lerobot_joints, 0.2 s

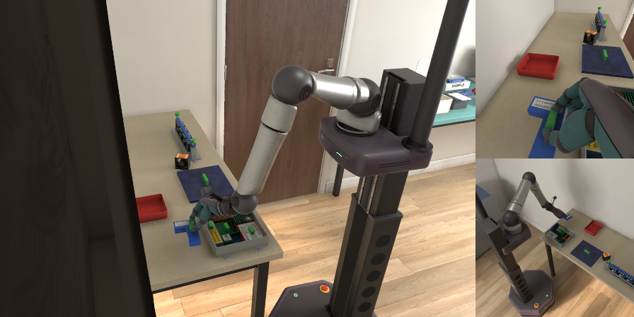R joints -25 72 -7 91 94 -42 27, 606 29 974, 59 -2 -81, -3 -100 1, 14, tips 15 27 124, 15 67 125, 7 45 63, -10 42 56, -22 41 51. Torso joints 940. Base. Camera 763 1017 1801, -25 -83 -50, -96 27 3
{"j1.pos": -25.0, "j2.pos": 72.0, "j3.pos": -7.0, "j4.pos": 90.7, "j5.pos": 93.8, "j6.pos": -42.0, "j7.pos": 27.1, "grip.pos": 14, "thumb_x.pos": 14.8, "thumb_y.pos": 27.1, "thumb_z.pos": 124.0, "index_x.pos": 15.4, "index_y.pos": 67.0, "index_z.pos": 125.1, "middle_x.pos": 6.5, "middle_y.pos": 44.7, "middle_z.pos": 62.8, "ring_x.pos": -9.9, "ring_y.pos": 42.0, "ring_z.pos": 56.1, "little_x.pos": -21.5, "little_y.pos": 41.3, "little_z.pos": 50.9, "t1.pos": 940.3, "forward.pos": 0.0, "left.pos": 0.0, "turn_left.pos": 0.0}

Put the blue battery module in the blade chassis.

{"j1.pos": -23.3, "j2.pos": 73.8, "j3.pos": 0.4, "j4.pos": 83.3, "j5.pos": 114.5, "j6.pos": -56.8, "j7.pos": 23.0, "grip.pos": 0, "thumb_x.pos": 16.0, "thumb_y.pos": 39.7, "thumb_z.pos": 121.0, "index_x.pos": 17.1, "index_y.pos": 54.1, "index_z.pos": 121.8, "middle_x.pos": 6.5, "middle_y.pos": 44.7, "middle_z.pos": 62.7, "ring_x.pos": -10.4, "ring_y.pos": 41.5, "ring_z.pos": 56.6, "little_x.pos": -20.8, "little_y.pos": 40.5, "little_z.pos": 51.6, "t1.pos": 940.9, "forward.pos": 0.0, "left.pos": 0.0, "turn_left.pos": 0.0}
